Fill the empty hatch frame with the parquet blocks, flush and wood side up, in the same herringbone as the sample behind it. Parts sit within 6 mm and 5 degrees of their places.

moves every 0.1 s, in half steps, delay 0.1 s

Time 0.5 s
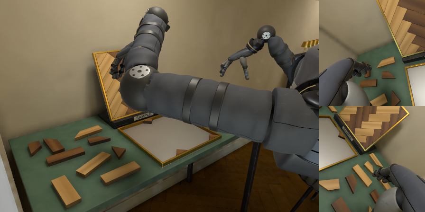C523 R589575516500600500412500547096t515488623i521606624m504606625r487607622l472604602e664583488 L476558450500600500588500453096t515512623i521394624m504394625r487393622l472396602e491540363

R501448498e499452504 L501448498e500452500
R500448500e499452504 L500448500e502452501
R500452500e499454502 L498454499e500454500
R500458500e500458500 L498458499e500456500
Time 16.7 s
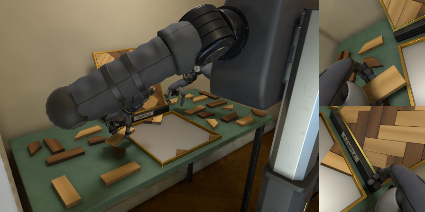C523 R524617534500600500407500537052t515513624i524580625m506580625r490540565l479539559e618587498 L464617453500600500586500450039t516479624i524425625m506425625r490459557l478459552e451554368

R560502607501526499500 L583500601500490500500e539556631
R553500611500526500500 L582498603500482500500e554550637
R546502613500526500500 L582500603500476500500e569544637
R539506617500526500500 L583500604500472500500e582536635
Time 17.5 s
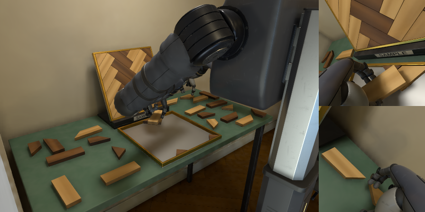C523 R544619579500600499427501568052t515513624i524580625m506580625r490540566l478539560e618579510 L497618494500600499596500473039t516479624i524425625m506425625r490458556l478458551e479572424

R508526553501512499500 L539524547503488500500e549486550
R502514521503506500500 L515514519501494499500e519488526
R497504503
hold
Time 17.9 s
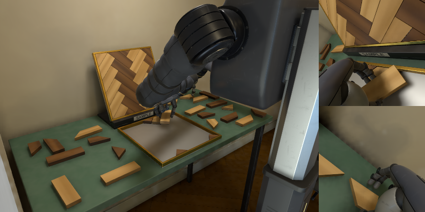C523 R547626595500600499435501576052t515513624i524580625m506580625r490540566l478539560e611576514 L509624508500600500599500486039t516479624i524425625m506425625r490458556l478458551e492570436

R500500497500500500500
R500502500 L500502500
R501512501 L501506501500502500500
R499522501t500504500i500496500m500496500 L501512501e497496503
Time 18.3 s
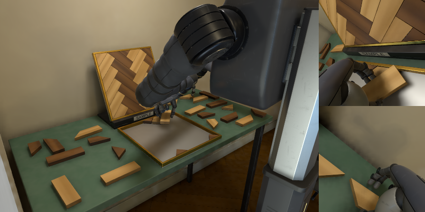C523 R547626595500600500436500576052t515513624i524580625m506580625r490540566l478539560e611576514 L509624508500600500599500487039t516479624i524425625m506425625r490458556l478458551e491570436

R500526500t500512500i500488500m500488500 L500512500500502500500e497496503
R500520500t500512500i500488500m500488500 L500510500e499498501
R500512500t500501500i499500500m500500499 L499506499
Rt501508498i499500499m500500498r500500499l501500499 L497502500t500489498i500505499m500506498r500499500
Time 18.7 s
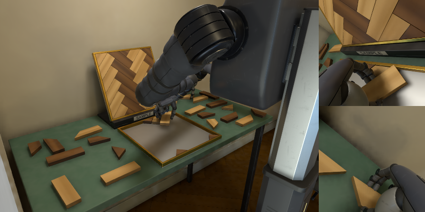C523 R547630596500600500436500576040t515518625i524574626m506574626r490540566l478539560e610577514 L509626508500600500599500485039t516479624i524425625m506425625r490458556l478458551e491569436

Rt501514497i499497499m500497498r500500497l501500497 Lt500496500i500502500m500502500
Rt501514497i499494499m500494499 L500502500t500501500i500499500m500499500r500501500
R501496499t501514498i499492499m500492499r500500497l501500497 Lt500502500i500498500m500498500r500501500
R501490499r500500497 L500500500t500503500i500496500m500496500
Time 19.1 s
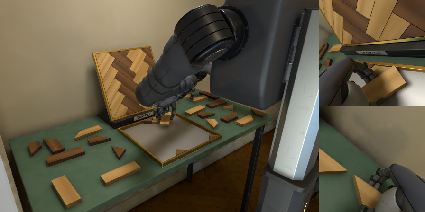C523 R547631596500600500436500576040t515520624i524575625m506575625r490540564l479539558e610577514 L509627508500600500599500485041t515481625i524425625m506425625r490457556l478458551e491569436

R500476500l500500498 L500492500t500503500i500496500m500496500
R499462499r500500497l500500498 L497484500i500498500e489486506
R496456483500498500500 L487476493500498500500t500502500r500500503l500501504e475476507
R490458461500494500500t500514497r500501497l500501498 L470468486500494500500t500502500r500501504l500501503e465478497
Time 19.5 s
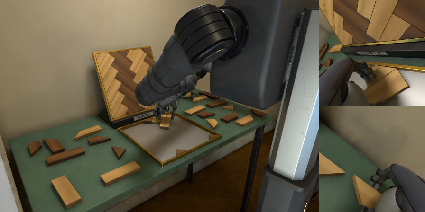C523 R547627595500600500436500576039t515519625i523574625m507574625r490540560l479539555e611576514 L509625508500600500599500485049t515484625i524421625m506420625r490458556l478458551e490568437

R481458423500490500500 L447468472500488500500r500501507l501502506e455488481
R474460389500486500500 L426470465500484500500l500501503e446492467
R472474371499482499500i500493499r500501499l500501499 L412478457500482500500r500500504l500500503e443492458
R471490370499482499500 L406484457500480500500l500500502e444492454
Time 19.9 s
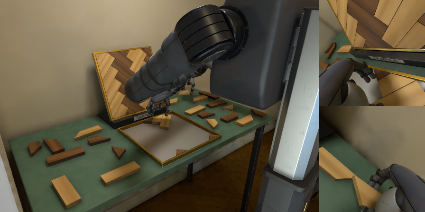C523 R544619584500600500432500573039t515520624i523574625m507574625r490541558l479540553e618580509 L500620504500600500600500491051t515486625i524421625m506420625r490459562l478460556e481565433

R469500371499482501500 L405494456500480500500r500500502e450494451
R471502372499482501500t501514497m499493498r499501499l500501499 L405498456499480501500e453494451
R472502371499482499500 L405500456499480501500l501500501e457492452
R472502371499482499500 L406500457500480500500e461492451
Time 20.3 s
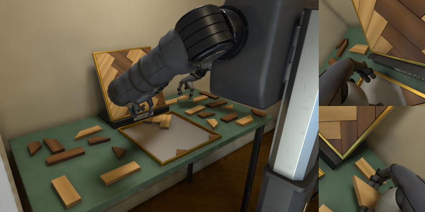C523 R537617553500600501422499562039t515520624i524574625m507574625r490542557l478541552e624585499 L478617494500600500600500508051t515486625i524421625m506420625r490459566l478460559e469563423

R471500372500484500500 L405500456500480500500e464490453
R471500372499484501500 L406500454500480500500e466488455
R471500372497482500500 L405500456500480500500e470486456
R471500372499482499500 L406500457500480500500e474486460
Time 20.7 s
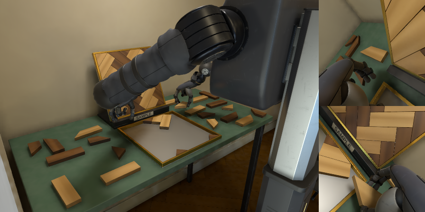C523 R531617526500600501415499552039t515520624i524574625m506574625r490542556l478542551e625590489 L458617484500600500597500523051t515486625i524421625m506420625r490459566l479460559e461561413

R471500372500482500500 L405500456499480501500e477486463
R472500374500484500500 L405500456500480500500e477486466
R472500374499484499500 L406500454500480500500e479486470
R471500372499482499500 L408500456500480500500e483486474
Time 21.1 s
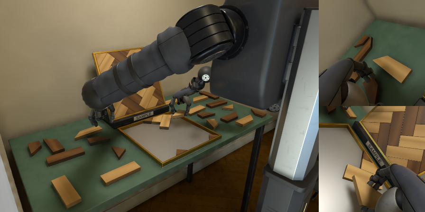C523 R525617498500600501409500541039t515520624i524574625m506574625r490542556l478542551e622594478 L437617475500600500593500537051t515486625i524421625m506420625r490459566l479460559e456558405

R471500372499482501500 L406502457500480500500e486486479
R472498374499482501500e473508464 L405506456501480501500e488486486
R474498372500482500500e467504491 L406512457500480503500
R472502374500484500500e459502500 L406518457499480501500
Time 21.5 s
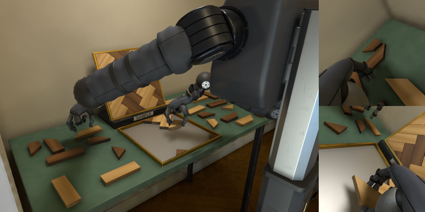C523 R518617471500600500404500529039t515520624i524574625m506574625r490542556l478542551e617597468 L417618466501600500586499550051t515486625i524421625m506420625r490459566l479460559e453555400

R472518374499484499500e461506478 L412526460500482500500
R472530379499484499500 L418530462500484500500
R479532407499486501500 L438528470500488503500
R489526441499492501500 L462522482500492503500
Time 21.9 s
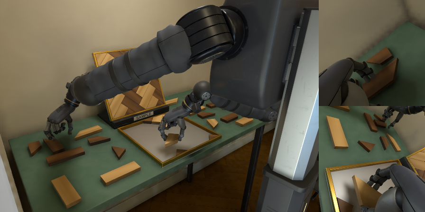C523 R512620444501600500401501517039t515520624i524574625m506574625r490542556l478542551e608598464 L398623457501600500579499562051t515486625i524421625m506420625r490459566l479460559e453554403

R497516473 L484512494
hold
hold
R499498501500498500500
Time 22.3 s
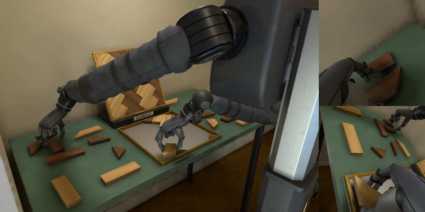C523 R511624436500600500401500514039t515520624i524574625m506574625r490542556l478542551e607599460 L392626455500600500577500564051t515486625i524421625m506420625r490459566l479460559e454554406

hold
hold
R500508500 L500512500500498500500
R501514499 L499522499t500496500i500504500m500504500
